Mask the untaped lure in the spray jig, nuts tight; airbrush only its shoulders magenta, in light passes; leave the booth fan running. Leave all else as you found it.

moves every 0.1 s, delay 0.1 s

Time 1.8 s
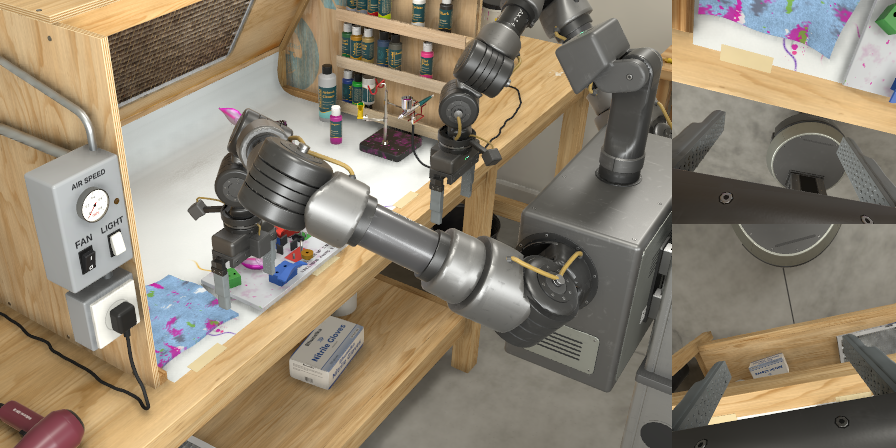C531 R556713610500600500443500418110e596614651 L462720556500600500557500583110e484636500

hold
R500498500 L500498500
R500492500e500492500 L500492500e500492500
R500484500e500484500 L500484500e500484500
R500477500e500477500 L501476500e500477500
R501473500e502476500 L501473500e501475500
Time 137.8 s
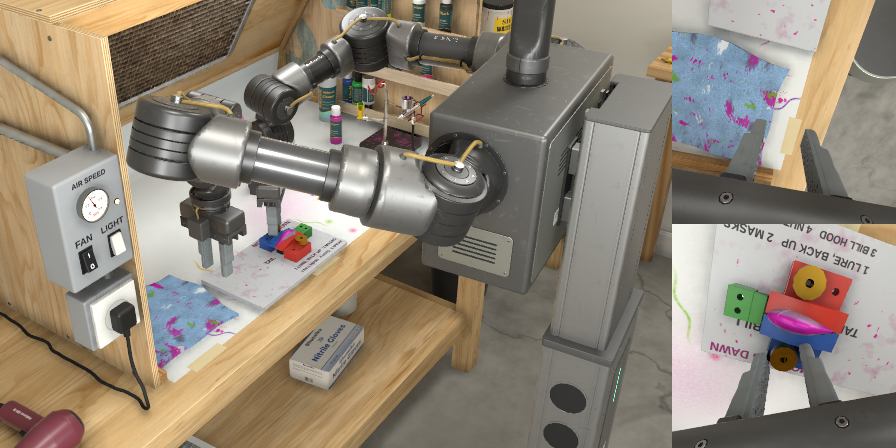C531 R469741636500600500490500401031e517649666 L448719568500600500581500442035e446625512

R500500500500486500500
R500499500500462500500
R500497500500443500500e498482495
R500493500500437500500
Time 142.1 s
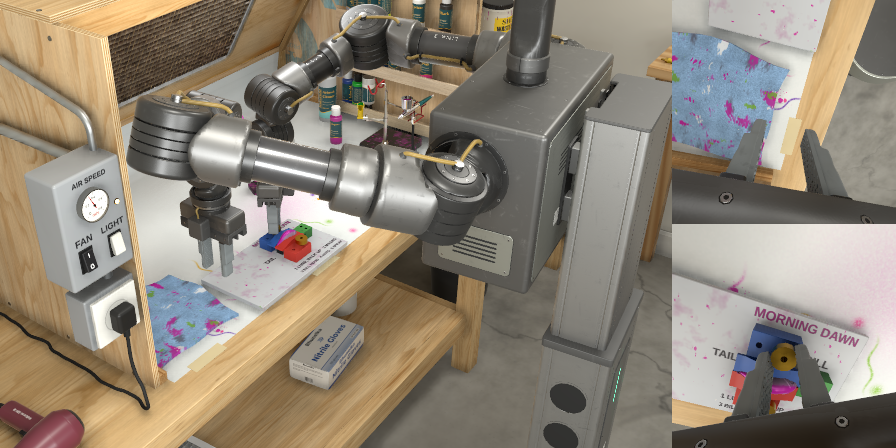C531 R469740636500600500519500598023e516648665 L448719568500600500581500442035e446625512

R500500500500565500500e500498499
R500500500500565500500e499500501
R500500500500565500500e500499500
R500500500500565500500e500499500
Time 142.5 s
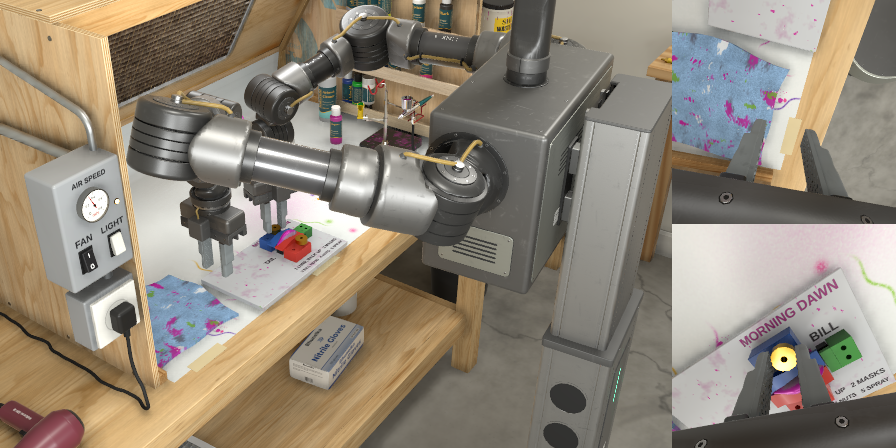C531 R469740636500600500589500546023e517648665 L448719568500600500581500442035e446625512

R500500500500565500500e500499500
R500500500500565500500e500499500
R500500500500565500500e500502501
R500501500500565500500e500503501
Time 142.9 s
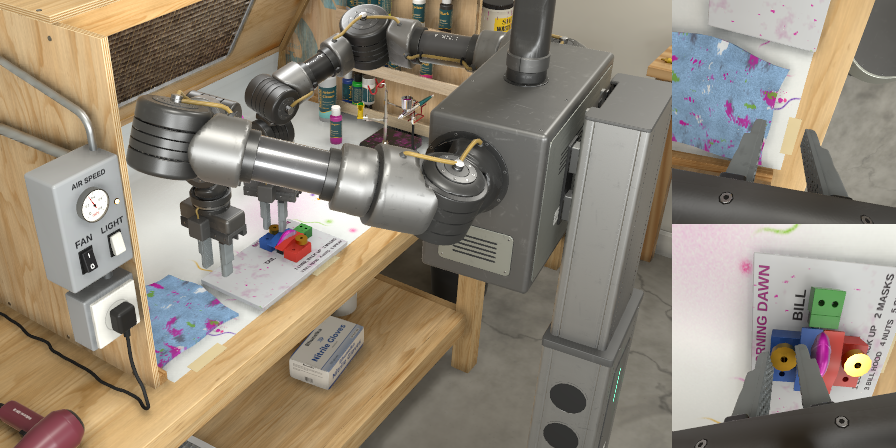C531 R469740636500600500592500460023e517647666 L448719568500600500581500442035e446625512

R500501500500566500500e500500500
R500501500500567500500e499501501
R500500500500564500500e500500500
R500500500500542500500
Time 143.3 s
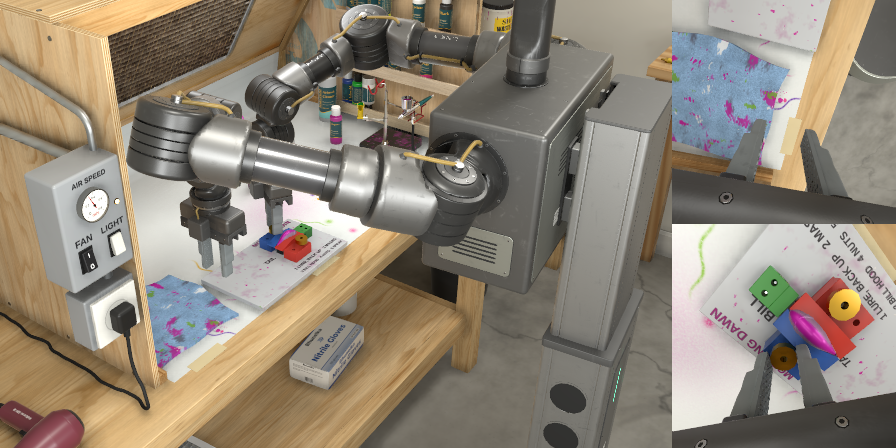C531 R469741636500600500527500404025e517648666 L448719568500600500581500442035e446625512

hold
R501500500500505500500
hold
hold
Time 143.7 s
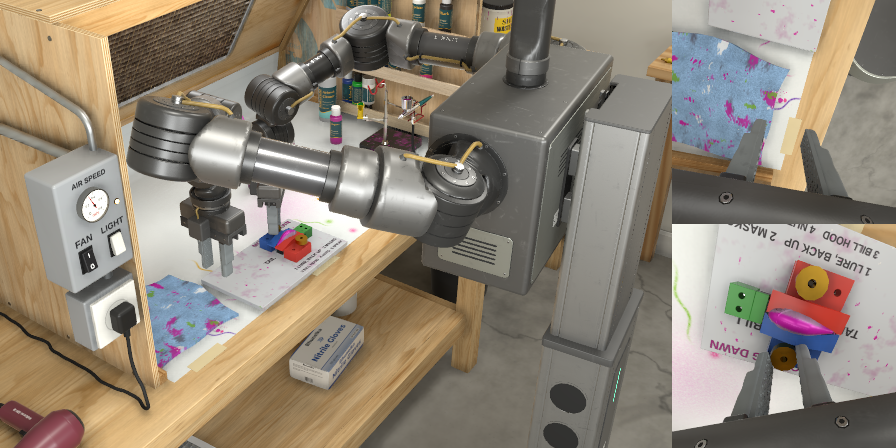C531 R469741636500600500492500400024e517648666 L448719568500600500581500442035e446625512

R500500500500513500500
R500500500500523500500
R500500500500520500500
R501500500500510500500
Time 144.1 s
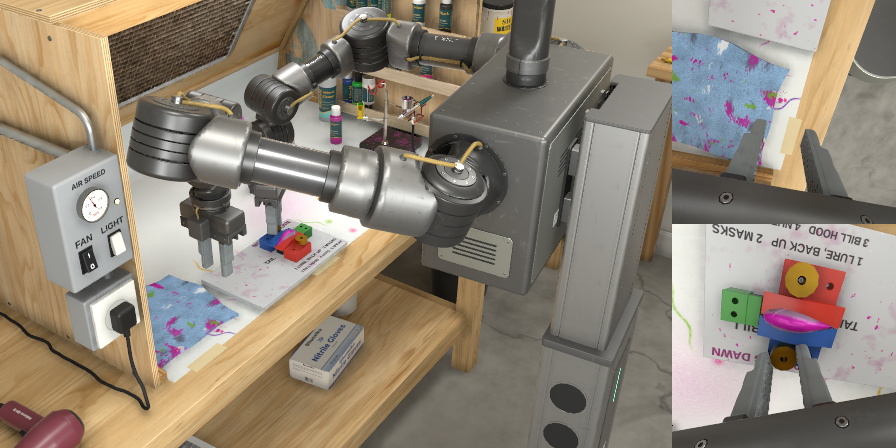C531 R469741636500600500477500403025e517649666 L448719568500600500581500442035e446625512

Re500498500
hold
hold
hold
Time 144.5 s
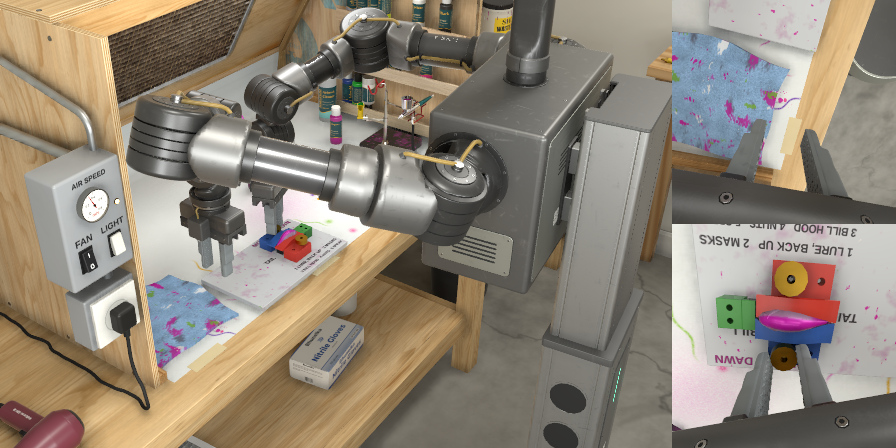C531 R469741636500600500469500405025e517649666 L448718568500600500581500442035e446625512

R500500500500501500510
R500500500500501500506
hold
hold
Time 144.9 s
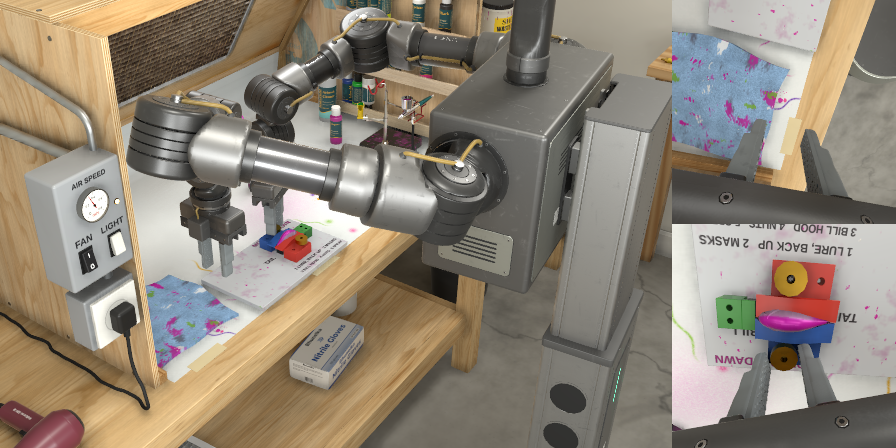C531 R469741636500600500469500405031e517649666 L448719568500600500581500442035e446625512

hold
hold
R502489502500497500500
R506478506500491500500
R516472516500475502500
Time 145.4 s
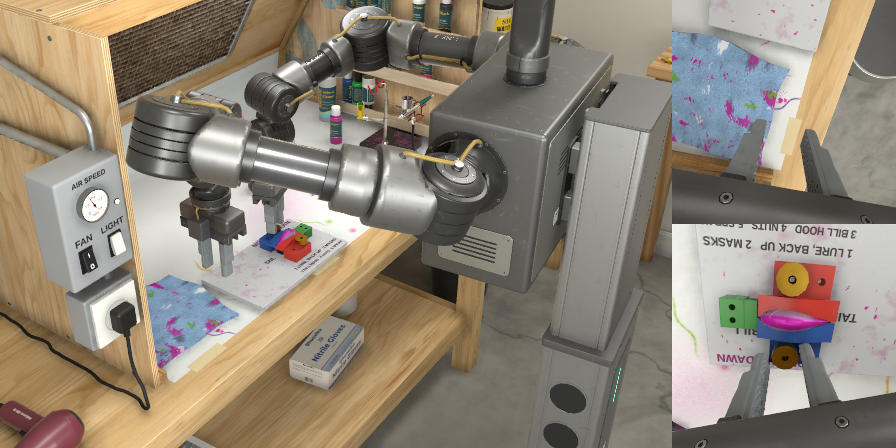C531 R469738637500600500471500404031e517648666 L448719568500600500581500442035e446625512

R527474526500458503500e525469539
R534474535501447504500
R536473537502444504500
R537473536503443504500
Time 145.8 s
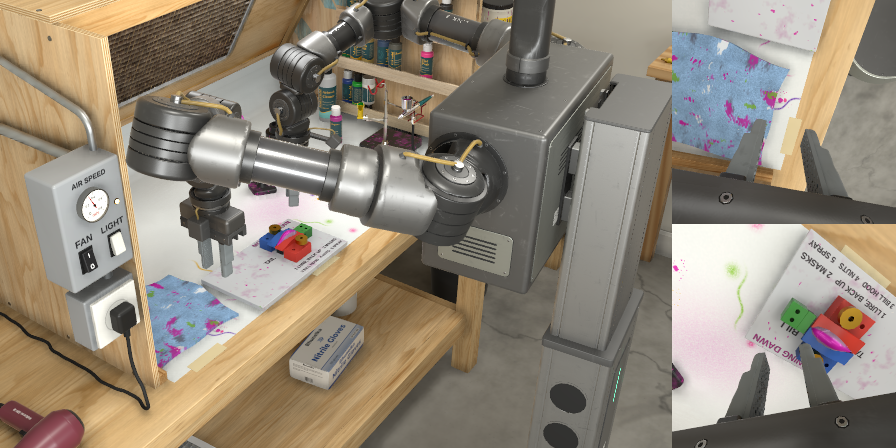C531 R480727647495600500528501404031e526637680 L448719568500600500581500442035e446625512

R536473536503443505500e545471539
R536474536504444504500e548472536
R536473536505444505500e550474531
R536473536506444505500
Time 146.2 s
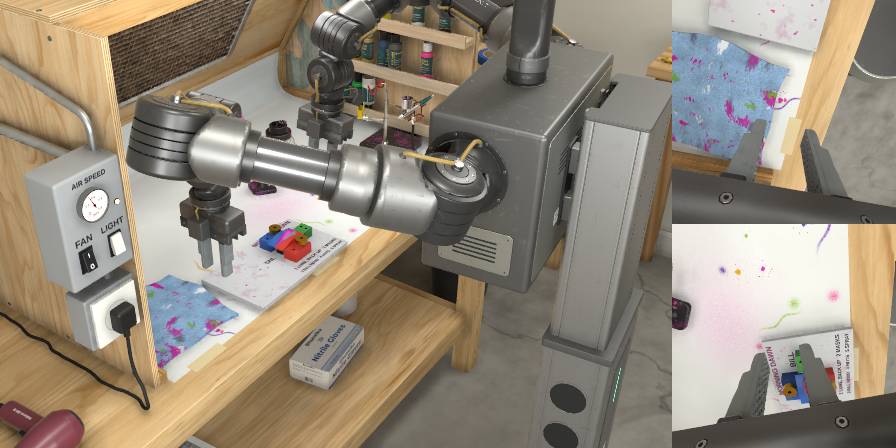C531 R495717661489599498587509452031e544625696 L448719568500600500581500442035e446625512

R535473536507444505500
R535473536509443505500
R535474535510444505500e560487521
R536475536510444506500e563490517
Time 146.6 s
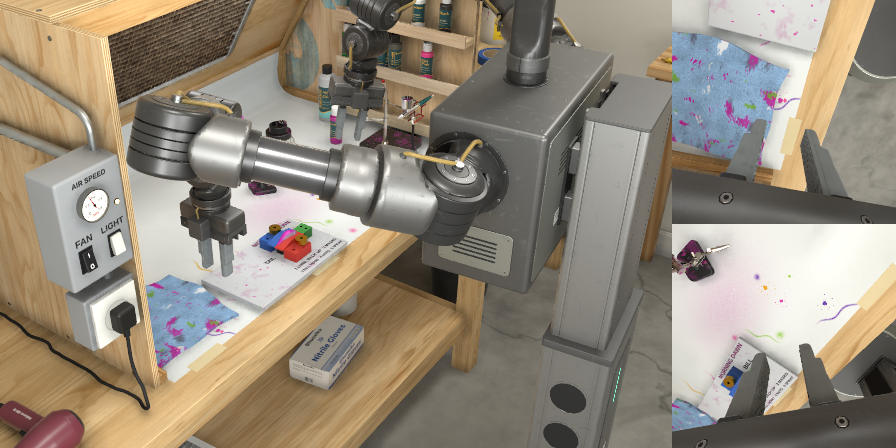C531 R511704678481598498591518538031e573616709 L448719568500600500581500442035e446625512

R536476536511444506500
R536479536512444506500
R536483536513444505497
R535488536514444506497
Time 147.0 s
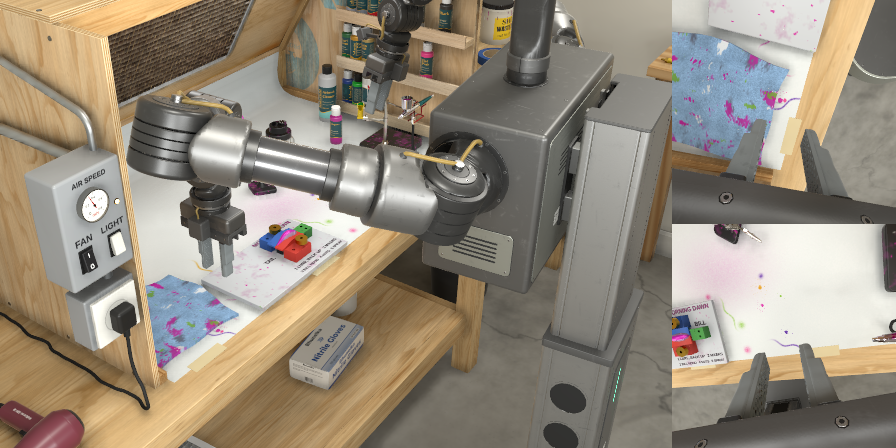C531 R524697690476597497545514588031e593616713 L448718568500600500581500442035e446625512

R534491535514445506500e556518504
R534495535515445506500e553522502
R534497535516446506500e548523499
R533499533516449507500
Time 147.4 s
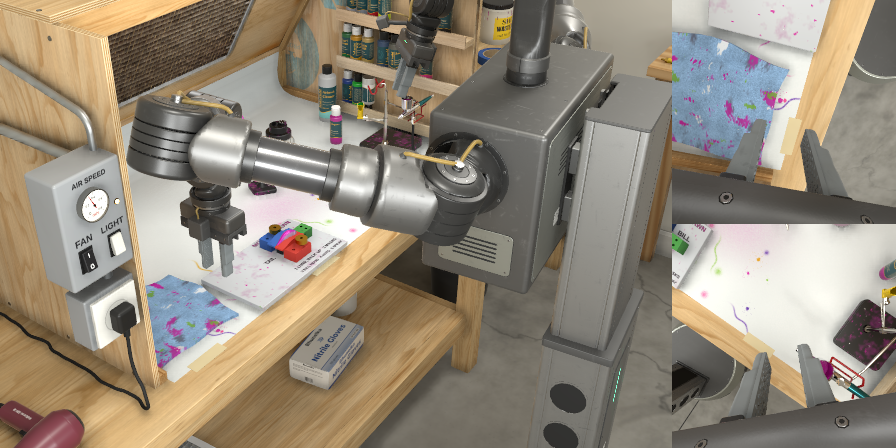C531 R538693704470595495471495595028e616624715 L448718568500600500581500442035e446625512

R529500529515454506500
R522500522513464505500
R515500515509476503500
R507500507505488501500
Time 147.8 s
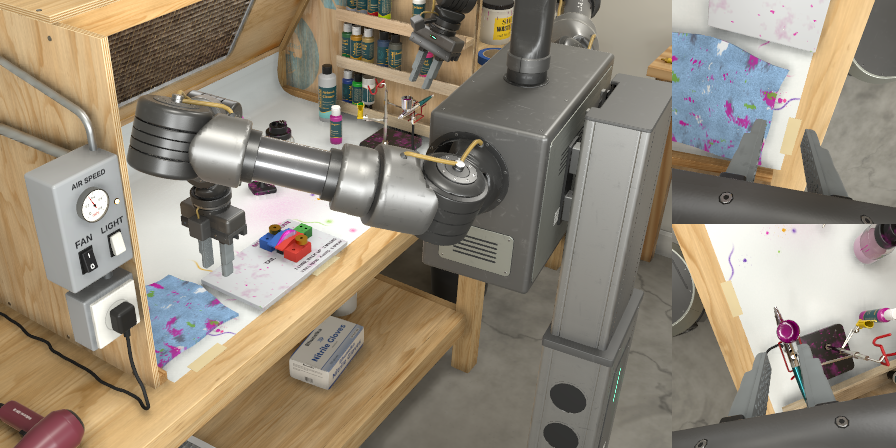C531 R549693715465594495425476562028e632634713 L448718568500600500581500442035e446625512

hold
hold
hold
hold
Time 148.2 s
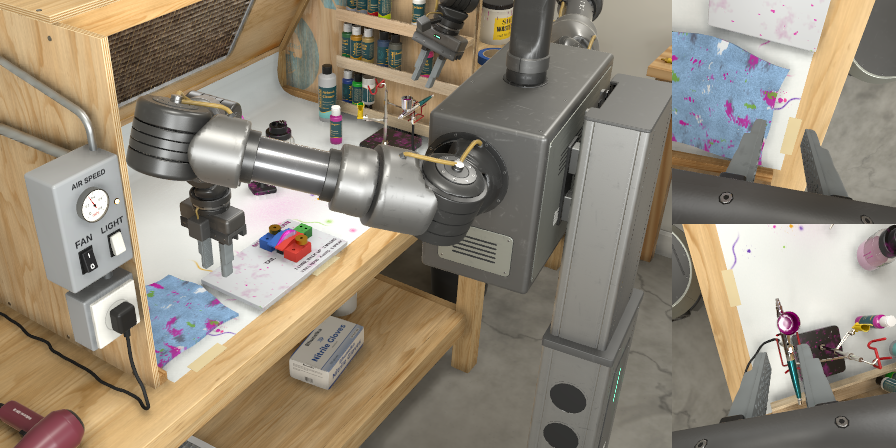C531 R550693716465594495422474556028e633636713 L448719568500600500581500442035e446625512

R503508509
R505517517
R505524519
R502526516
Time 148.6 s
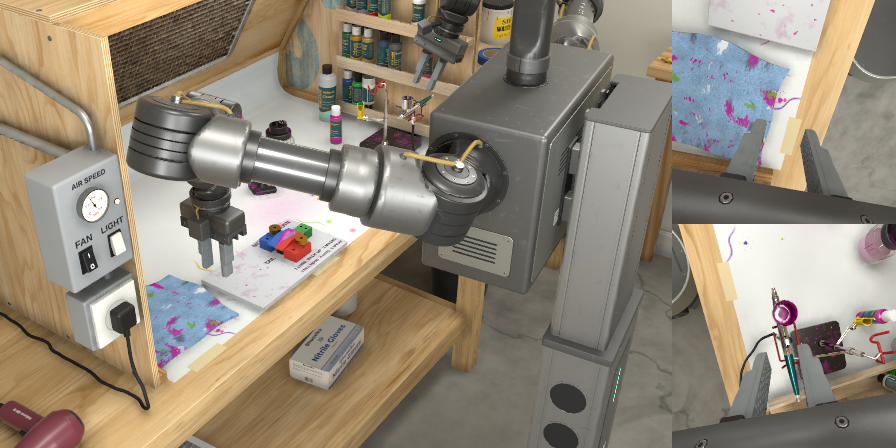C531 R551698720465594495422474556028e634638713 L448719568500600500581500442035e446625512

R497526509
R494525503
R492521499
R494516499
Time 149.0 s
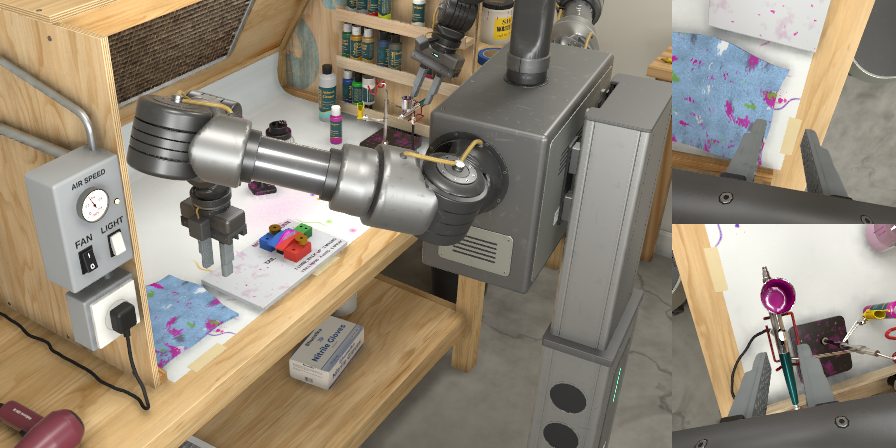C531 R550708723466594495421474556028e633640713 L448718568500600500581500442035e446625512

R496509499
R499504500
hold
hold
R500499499500500500472
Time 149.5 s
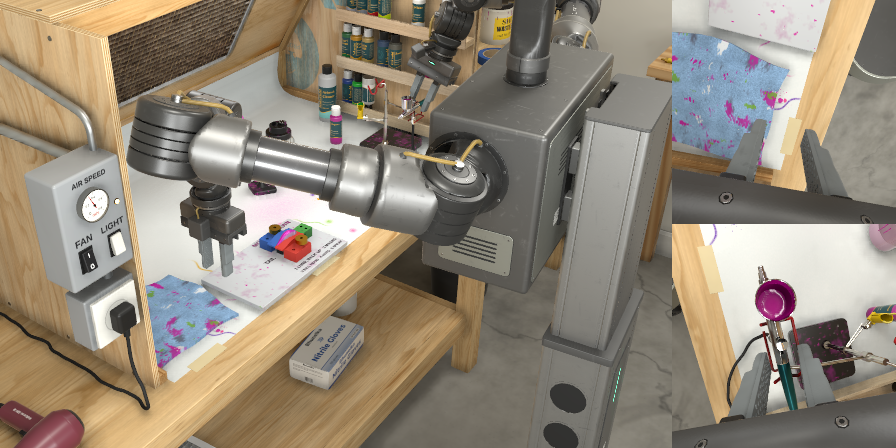C531 R548711723465594495422474556028e632640714 L448718568500600500581500442035e446625512

hold
R500500500
hold
hold
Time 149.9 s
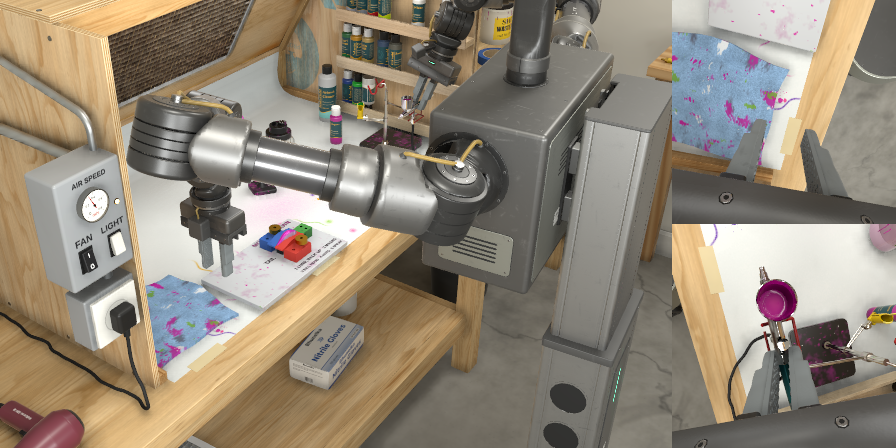C531 R549711723465594495422474556011e632640714 L448718568500600500581500442035e446625512

hold
hold
hold
R500492500 L500495513502500499500
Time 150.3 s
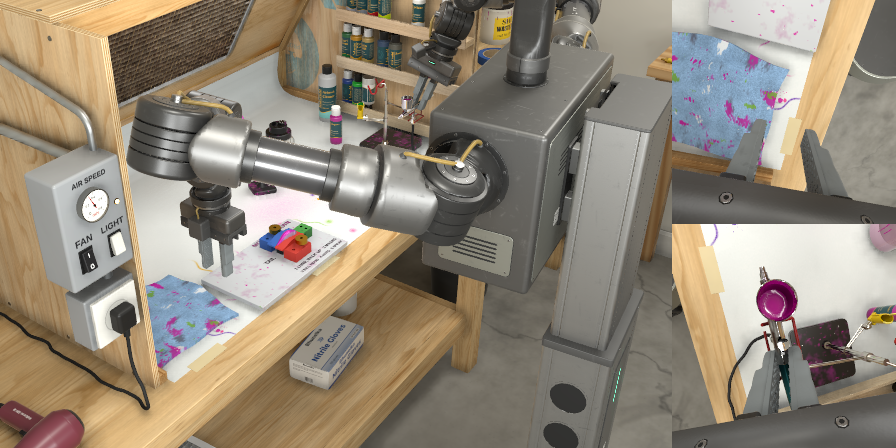C531 R549711723465594495421474556011e632640714 L448719568500600500581500442035e446625512

R500483500 L501490528504500497500
R499478499 L501485543506499495500
R500478497 L502483551506499494500
R500477493 L502482557507499493500e504496534
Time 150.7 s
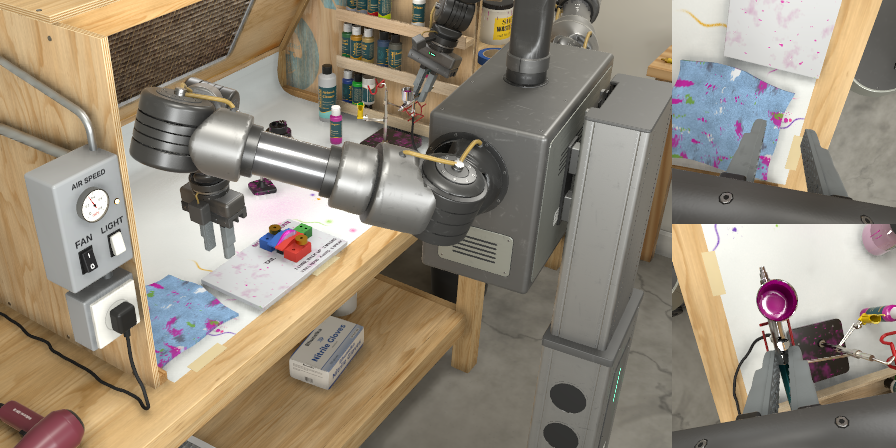C531 R548705723465594495422474556011e632639714 L449714580505600506582499442035e446624517

R501478489 L502483557508499493500e505497534
R505483484 L502485557508499493500
R509490478 L502490555509499493503
R506496469 L503494551512498490500
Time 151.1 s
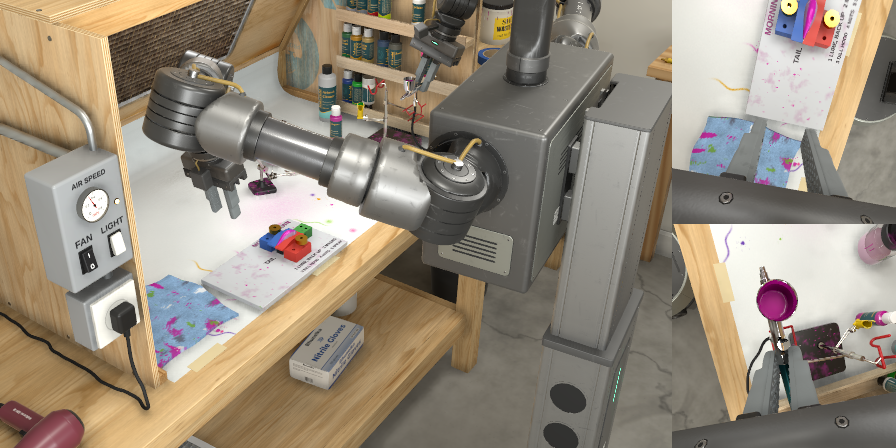C531 R550698718465594496422474556011e633637713 L450708603515598515582496443035e448624530

R499499463500499500500 L503496546516497486506
R488501460502497499500 L503499544519497482500
R478502461505496498500 L503501542521498480503
R467503464508494497500 L503503541521497480500
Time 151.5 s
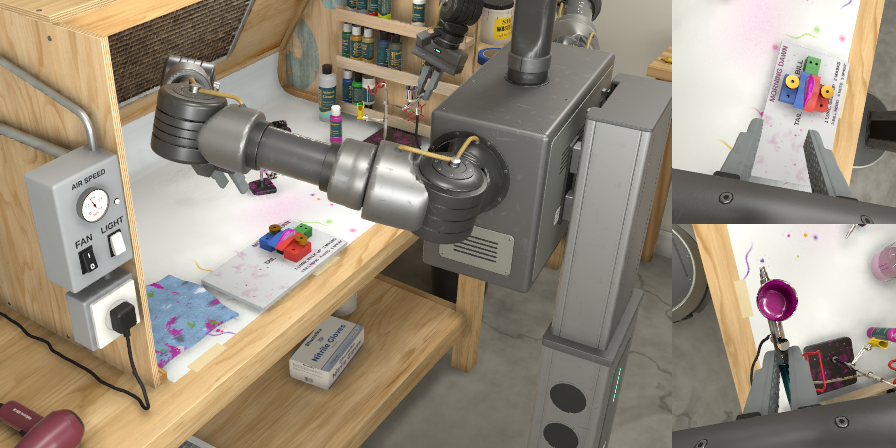C531 R547698702467594498420473553011e629634714 L452707624536585539583490444044e447636537

R460505465509492497500 L502503542521497479503
R456505466510491496500 L503504542520498479500
R456506466510490496500 L502504542520498479503
R456505466511490495500 L502504541520498479500
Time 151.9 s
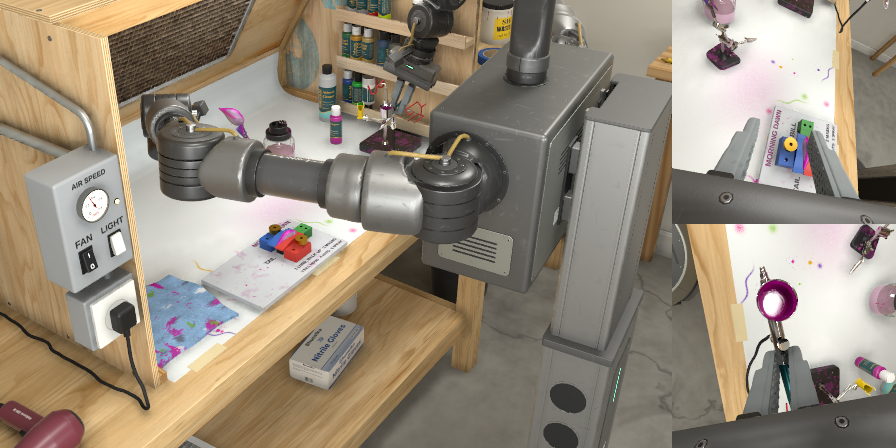C531 R532700690472596507414471541011e607623715 L453708639554562558580483443050e447649540

R456505466511491495500 L502504539520497480500
R455504468510491495500e417479467 L502503531516498484500
R455506471510490495500e425485464 L501503522512499488500
R456506475510489496500e434492463 L501500512
